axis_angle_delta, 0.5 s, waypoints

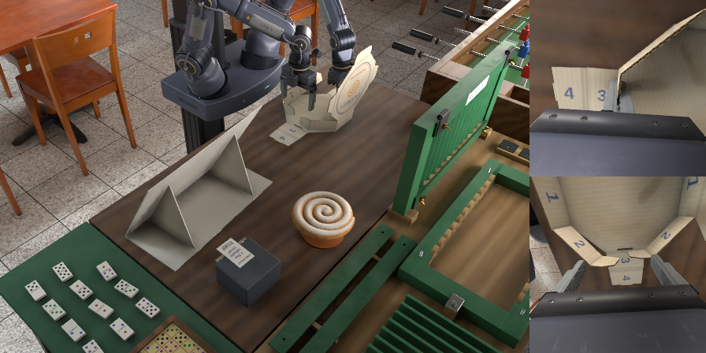R 450 -102 99, 0 0 -100, 100 1 0, 104. L 485 118 15, 9 0 -100, 1 -100 0, 2. Base. Camera 1296 -1232 1046, -49 55 -68, 75 66 0

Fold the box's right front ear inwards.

right position: 0.2 0.0 -1.6; rotation: -0.11 -0.99 -0.01 3.4; gripper: 10.9
left position: -0.1 -0.1 -1.0; rotation: -0.35 0.76 0.55 0.3; gripper: 0.0
base: 0.0 0.0 0.0
